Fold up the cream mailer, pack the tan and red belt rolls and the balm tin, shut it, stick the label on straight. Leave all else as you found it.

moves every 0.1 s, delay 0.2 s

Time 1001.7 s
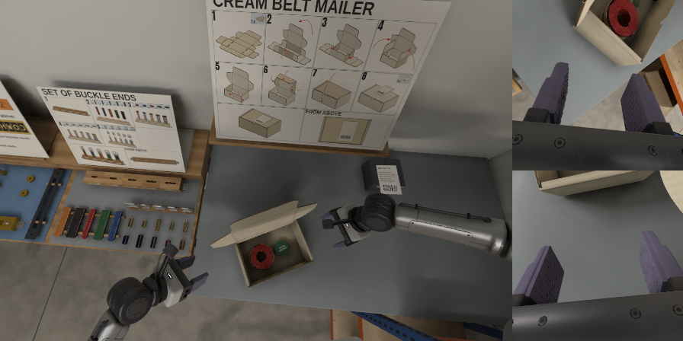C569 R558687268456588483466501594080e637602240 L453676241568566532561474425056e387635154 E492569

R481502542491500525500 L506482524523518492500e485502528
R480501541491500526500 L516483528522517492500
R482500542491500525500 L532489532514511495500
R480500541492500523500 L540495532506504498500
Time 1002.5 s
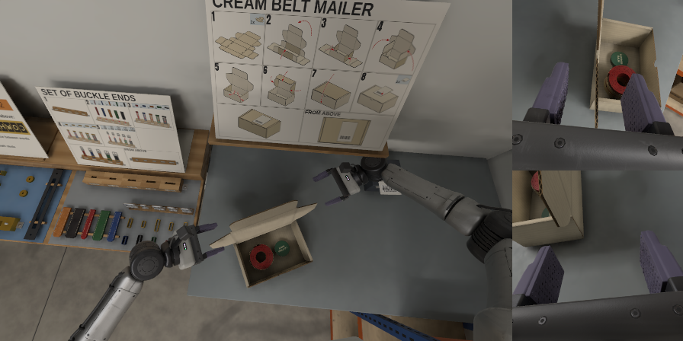C569 R544687301415543470467500594080e616624254 L468668260585542530533500406056e388645175 E492569

R502500501500500499500
hold
hold
L499500500
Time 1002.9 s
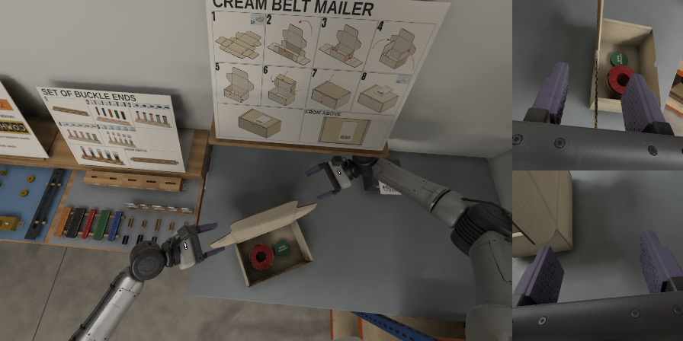C569 R542687302415542470467500594080e614624256 L468668260585542530533500406056e388645175 E492569

hold
L500500501
R501500499
L501500501
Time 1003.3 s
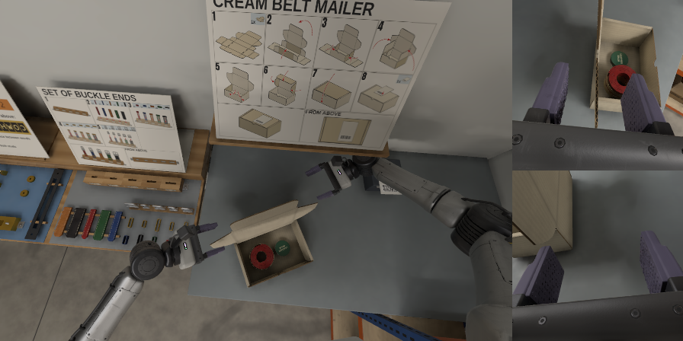C569 R542687302415542470467500594080e614624256 L468668260585542530533500406056e388645175 E492569

R501500500 L501500500
hold
hold
L513503505500500500460
L527506510500500500460
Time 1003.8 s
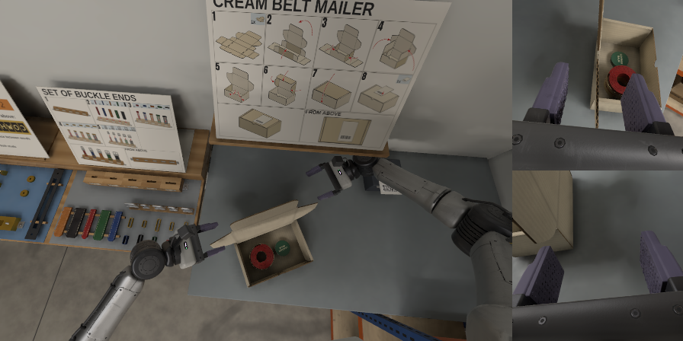C569 R542687302415542470467500594080e615624256 L468668260585542530533500406056e389645175 E492569

L535507513500501500460e530520515
L532506511
L520504503500500500460
R497500499 L508501495500500500460
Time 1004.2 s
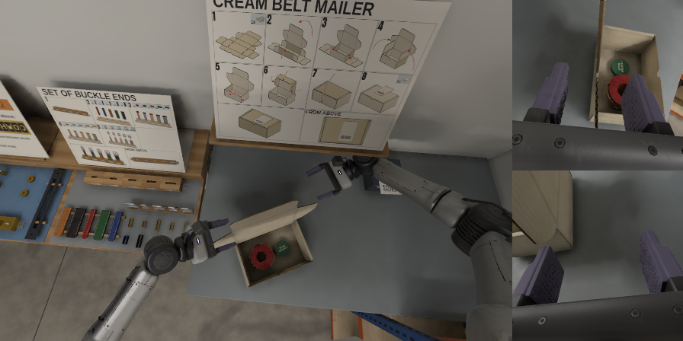C569 R542687302415542470467500594080e615624256 L477670264586542530533500406053e396650179 E492569

R489500492 L502500491500500500465
R482499484 L502500492
R490498477
R503498473 L501500498
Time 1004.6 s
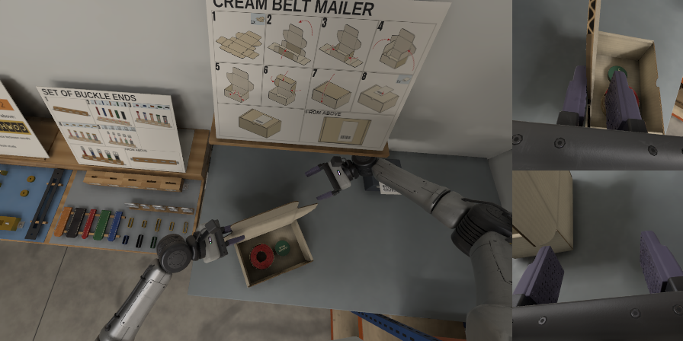C569 R540687301415542470467500594080e615624255 L483671263586542530533500405017e401652180 E492569

R508499471
R504500470
R497500470e512495487
R491500470e509496490
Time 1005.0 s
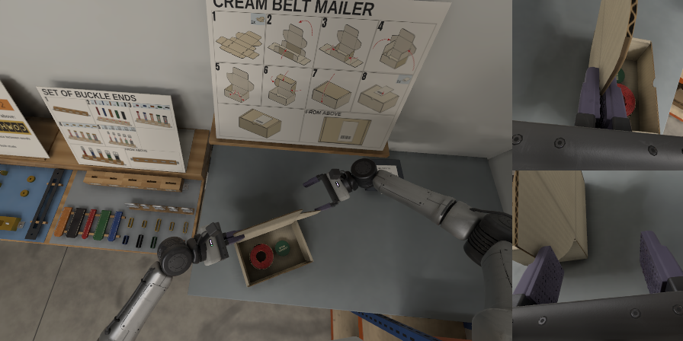C569 R539686291415543470467500594080e620623249 L483671262586542529532500405003e401652179 E492569

R485500473e505500493
R480500476500500501489e501503495
R477500479
R477500482500500500478
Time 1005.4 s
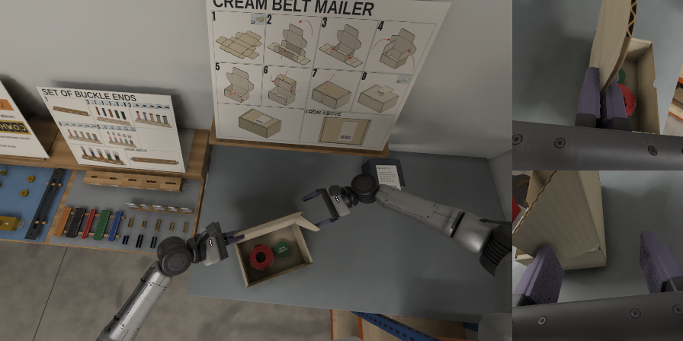C569 R536686279415543470467500594080e624621245 L483671262586542529532500405003e400652179 E492569

R479500486
R482500492500501500467
R484500497
R487500500500500500472
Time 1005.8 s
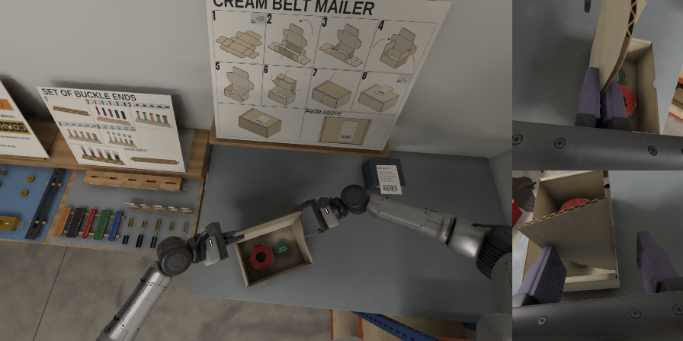C569 R527686271415542470467500594069e622624244 L483671262586542529532500405003e400652179 E492569

R488499502
R490500504500500500476
R492500504
R494500503 L500500500500500500540
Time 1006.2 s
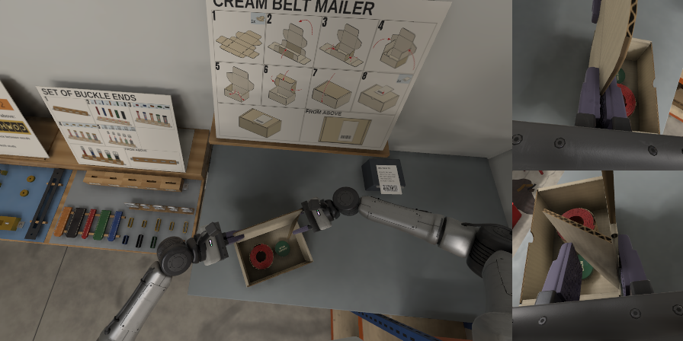C569 R521686270414542470467500594034e620626245 L483671262586542530533500406003e401652179 E492569

R496500503500500500497 L500500500500499500540
R497500504500500500481 L500500500500499500540
R499500504 L500500500500500500540
R500500503 L497500499500500500540
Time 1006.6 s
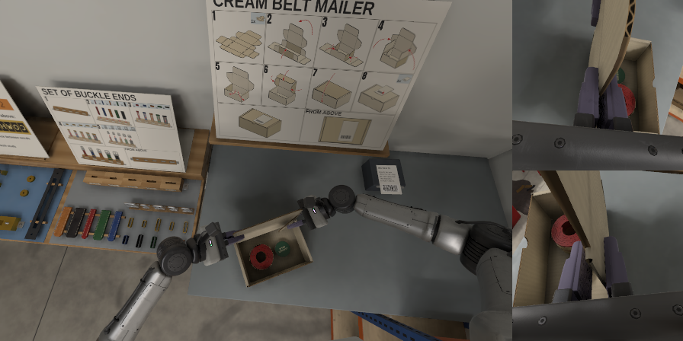C569 R518686272414542470467500594013e617627247 L483670262586542530533500406013e401652178 E492569

R501500503 L484496494500500500540
L469492489500500500540
L459490486500500501535
L460490489e468476485
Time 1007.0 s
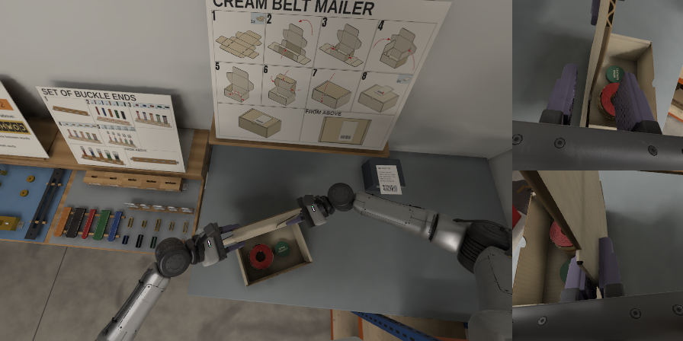C569 R518686273414542470467500594008e617627247 L481670261586542530533499406045e398651177 E492569

L466495505
L472501523
L474503534
L476502532
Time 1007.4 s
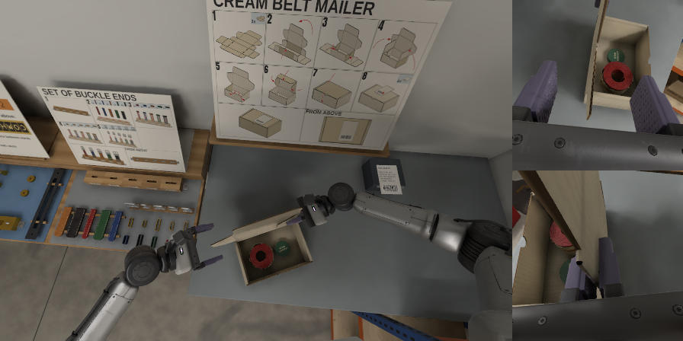C570 R518686273414542470467500594008e617627248 L465666258585543530533500406080e385642173 E492569

L485502520
hold
hold
hold
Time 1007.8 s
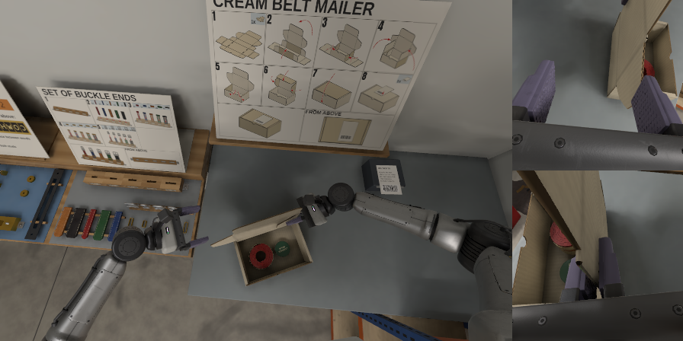C569 R518686273414542470467500594008e617627247 L455668270586543530533500406080e382642182 E492569

hold
hold
L501518501500501500500
L502536502
L503544502500502499500
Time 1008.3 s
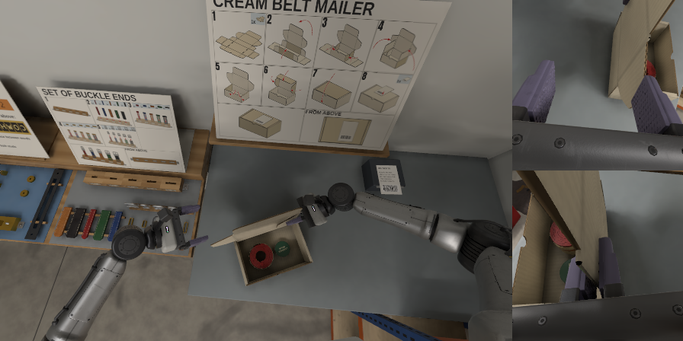C569 R518686273414542470467500594008e617627247 L455668270585543530533500406080e382642182 E492569

L503540499
L504525489500501500500
L507510477
L511502473
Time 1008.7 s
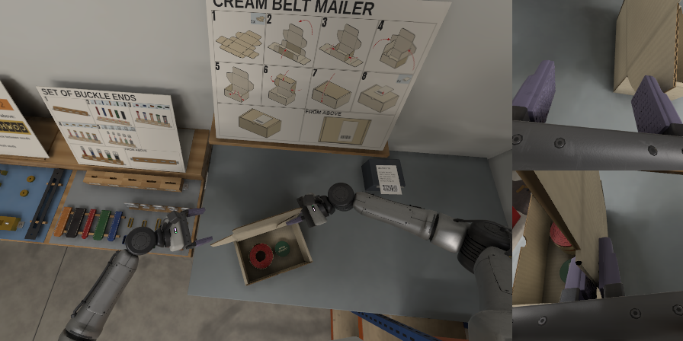C569 R518686273414542470467500594008e617627247 L456683271587542528531500405080e389646183 E492569

L516500476
L522500480
L526500484
L529500490
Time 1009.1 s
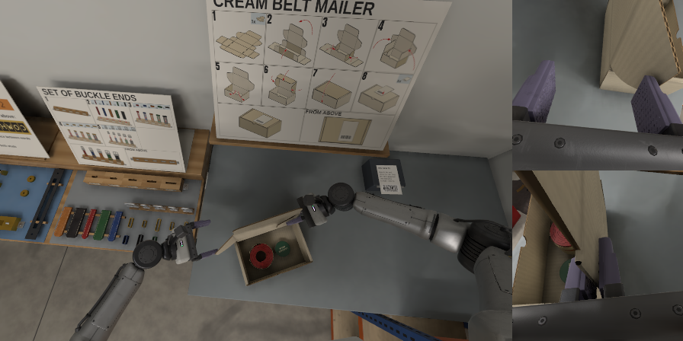C569 R518686273415542469466500594008e617627247 L461686261587542527530500405079e390646176 E492569

L529500496500500500489e518510498
L530500498
L529500499500500500477
L524499502
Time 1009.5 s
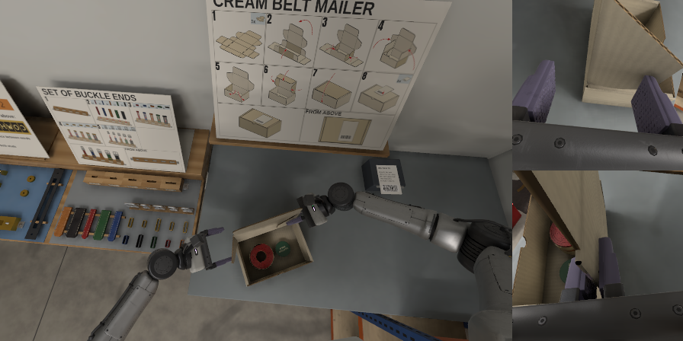C569 R518686273415542469466500594008e617627248 L472686256586542527530500405079e395648173 E492569

L518499506500500500479
L513500508
L509500508500500500483
L507500508
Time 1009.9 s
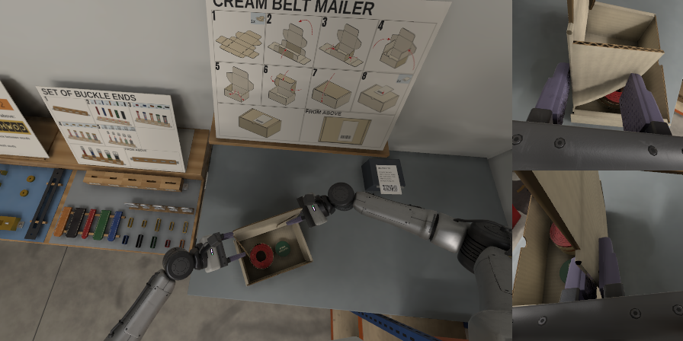C569 R518686273414542469467500594008e617627247 L482686257587542527530500405048e402652175 E492569

L507500508500500500490
L505500507500500500487
L502500506
L501500505
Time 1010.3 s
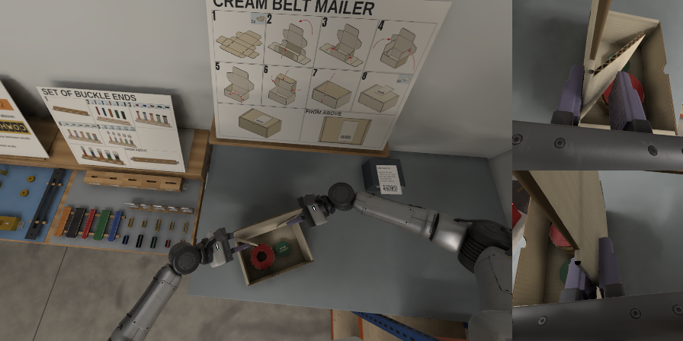C569 R519686273415542469466500594008e617627247 L486686261586542527530500405023e405654179 E492569

L501500505501500500481
L499500504
L498500501
hold
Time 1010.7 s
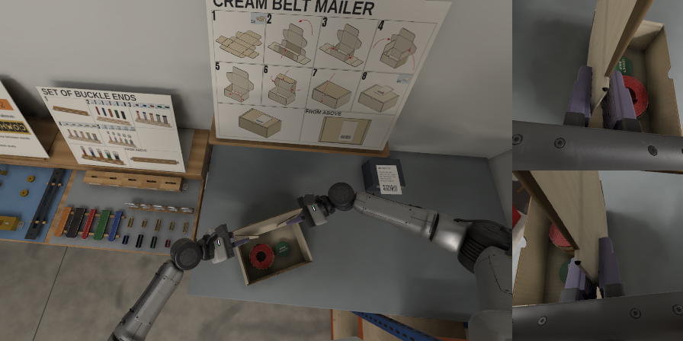C569 R518686273415542469466500594008e617627247 L486686263587542528530500405011e405654180 E492569

L498501501
hold
hold
R501500500500501500529
R501500499500502500500
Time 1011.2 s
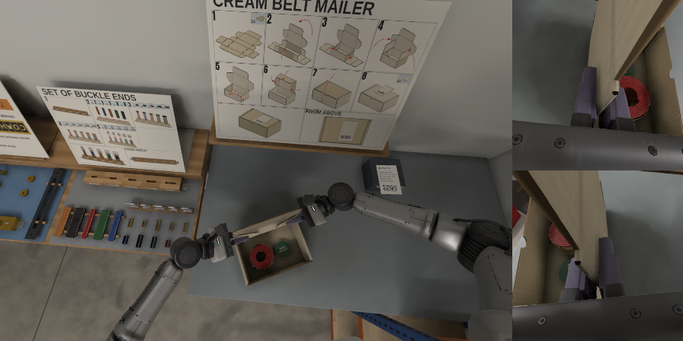C569 R518686273415542469466500594008e617627248 L486686263587542527529500404007e405654181 E492569

R502500499500503500500
R503499499500503500540
R511495500501502499538
R520491500e516484497
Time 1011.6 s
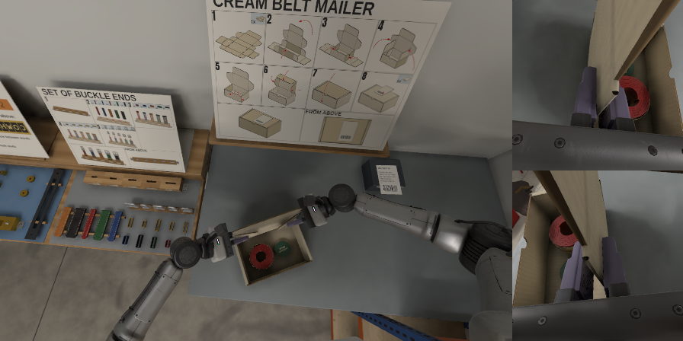C569 R519686273414542471469500595018e618627247 L486686263587541527530500404007e405654181 E492569

R530487501501500498500
R533484502501500496474
R532476507503500490500
R529467512505500484500
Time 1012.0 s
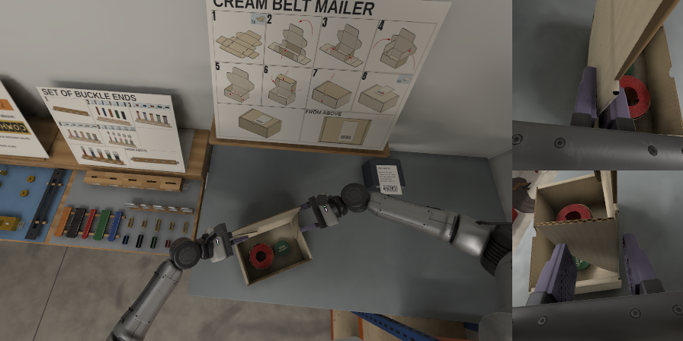C569 R528682273415545473470500595052e624621245 L485686263587541528530500405007e405654180 E492569

R521459517508500478500
R510457519509500473500
R491460519511501472500
R474466516513502472500
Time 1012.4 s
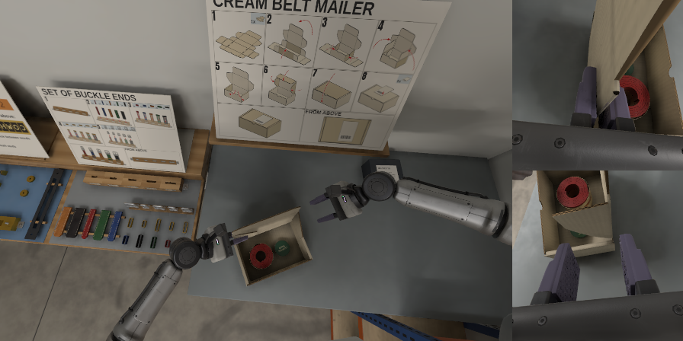C569 R539667278429567478470500595040e633605246 L485686263587541528530500405007e405654180 E492569

R459473511515502473500
R451478508516503474500
R447487499515503477500
R445497489513502480500
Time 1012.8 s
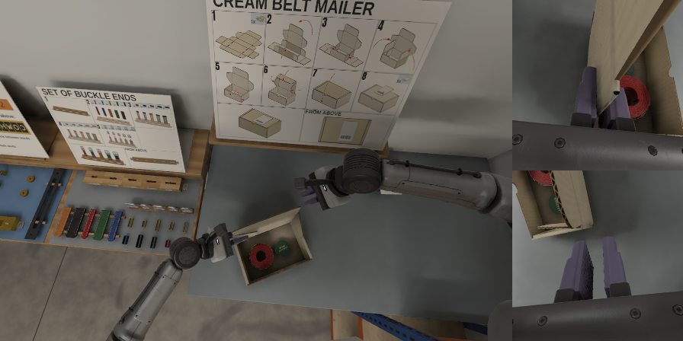C569 R527654284462592495471493595015e626602261 L485686263587541528530500405007e405654180 E492569

R445505481511502483500
R449507480510502486500
R469505486506501491500
R489501495
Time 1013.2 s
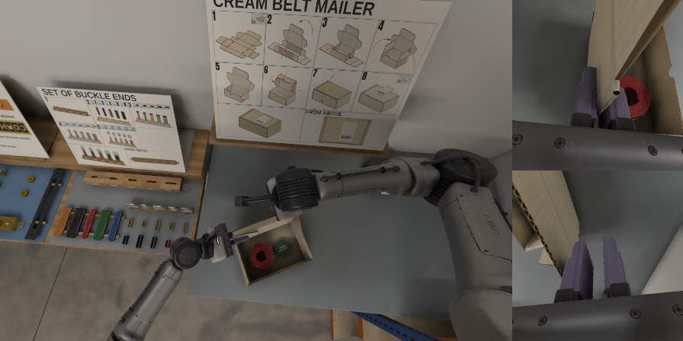C569 R504653280489599513471484594015e594612282 L485686263587541527530500405007e405654180 E492569

R501500500
hold
R500500499500500500516
R500500496500498500500
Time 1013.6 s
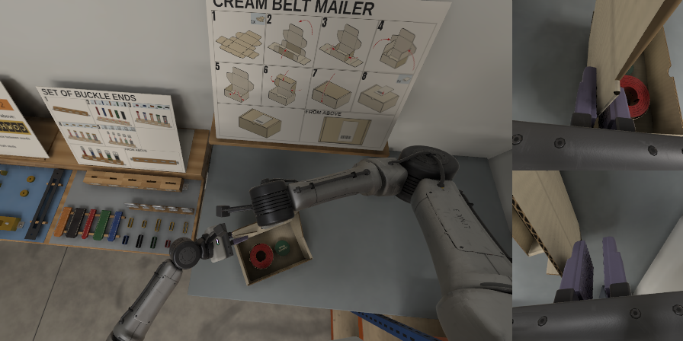C569 R499654278495598517470482594015e581615286 L485686263587541528530500405007e405654180 E492569

R501500492499496500527
R502500489499496500500
R504501487500498500526
R505503486499500500500
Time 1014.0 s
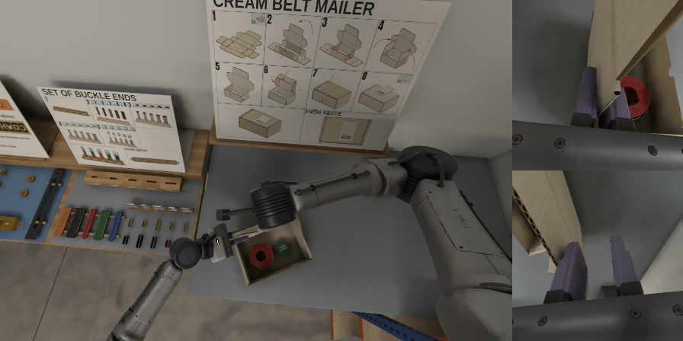C569 R499654276494599516467483593032e581615286 L485686263587542528530501405007e405654180 E492569

R505505486498500500518
R504509487497500499500
R504512488497500499506e502504496 L499500503
R503515490497500499500 L499500503498498500500
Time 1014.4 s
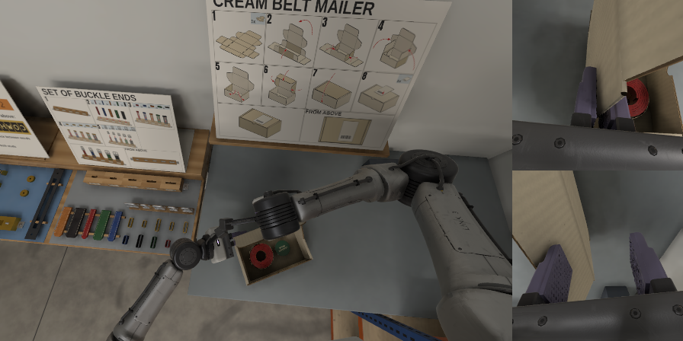C569 R501656270494599515466484593062e582618284 L486686262587542527529502404007e405654180 E492569

R503517492
R502519494497500499500
R502520495497500499492
R502519495498500499500
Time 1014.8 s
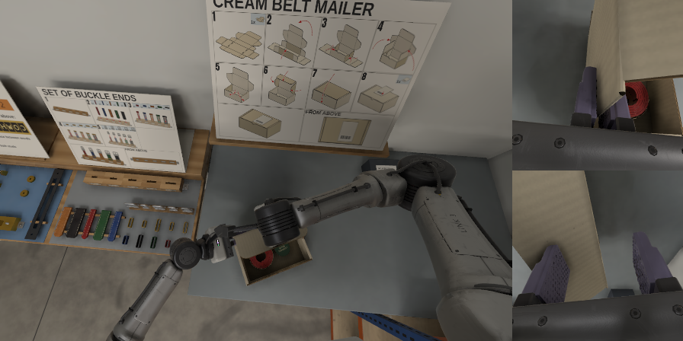C569 R502661267495599512466487593067e583619282 L486686262587542527529501404007e405654180 E492569

R502517495498500499500
R502515495498500499500
R502514495497500499500
R502510495
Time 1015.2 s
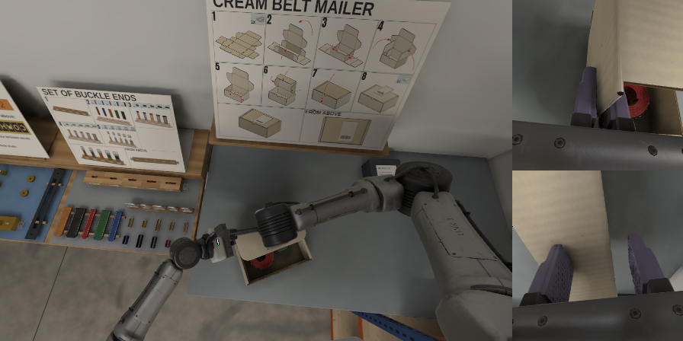C569 R502668266497600508466491594058e583622280 L485686263587542527530500404007e405654180 E492569

hold
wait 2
L499500501500499500529
L498500501500498500500
L497500500500497500500
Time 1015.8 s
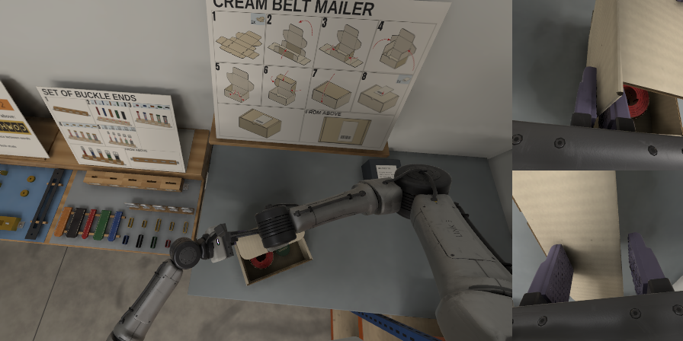C569 R503671264498600506465494594058e584624279 L485686263587542527530500405007e405654180 E492569

L496499499500496501540
L489496495499497501540
L480493491499498502540e486492486
L468492486499499503540e477486483
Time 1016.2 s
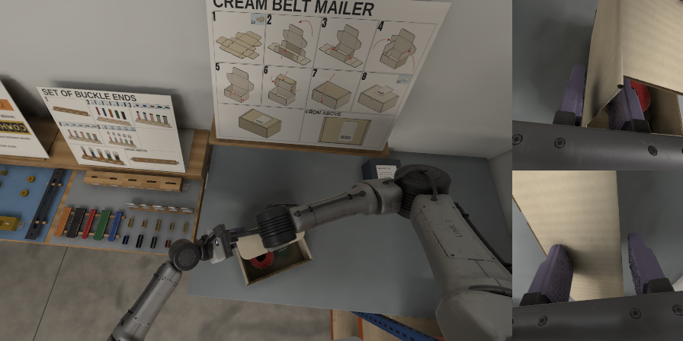C569 R503671264498600506465494594059e584624279 L484686263586542530533500406030e405654179 E492569

L464493486499500503536e472483485
L465504503498501504500e478489502
L472517525498500505500
L483527541499500505500
